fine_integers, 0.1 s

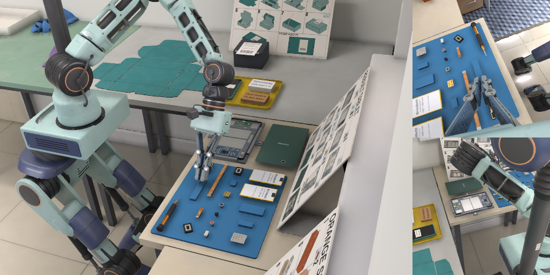R 442 -47 820, -5 -51 -86, -100 9 1, 3. Base. Camera 889 -959 1642, -35 75 -57, 93 37 -8
44219,-4694,82034,18246,-19879,4974,335,0,0,0

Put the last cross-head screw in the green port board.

44322,-3910,82484,18242,-19878,4979,496,-1,-2,0
